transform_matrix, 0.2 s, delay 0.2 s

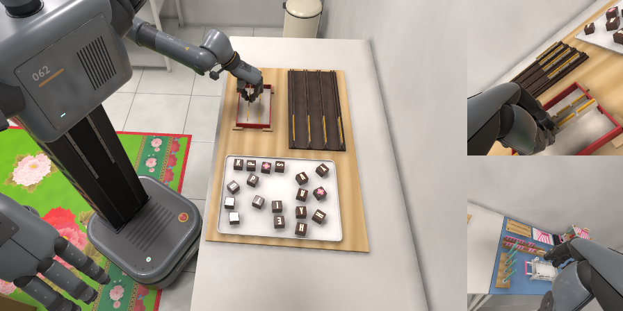R 461 -258 455, 1 -1 -100, 100 0 1, 96, tips 17 -13 122, 29 106 123, 6 107 125, -18 107 121. L 306 437 64, 1 -2 -100, -87 -49 0, 0, tips 17 -38 123, 24 -53 125, 6 -54 124, -13 -42 57. Camera 731 -229 890, -34 44 -83, 82 57 -3
right matrix: -0.003 1.000 0.006 0.461 1.000 0.003 -0.007 -0.258 -0.007 0.006 -1.000 0.455; gripper: 0.096; thumb: 0.017 -0.013 0.122; index: 0.029 0.106 0.123; middle: 0.006 0.107 0.125; ring: -0.018 0.107 0.121
left matrix: 0.493 -0.870 0.014 0.306 -0.870 -0.493 -0.021 0.437 0.025 -0.002 -1.000 0.064; gripper: 0.000; thumb: 0.017 -0.038 0.123; index: 0.024 -0.053 0.125; middle: 0.006 -0.054 0.124; ring: -0.013 -0.042 0.057

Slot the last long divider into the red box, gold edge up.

right matrix: 0.002 1.000 0.006 0.461 1.000 -0.001 -0.004 -0.259 -0.004 0.006 -1.000 0.455
left matrix: 0.498 -0.866 0.044 0.306 -0.865 -0.500 -0.042 0.437 0.059 -0.017 -0.998 0.056; thumb: 0.018 -0.049 0.119; index: 0.023 -0.046 0.122; middle: 0.006 -0.049 0.122; ring: -0.013 -0.043 0.056
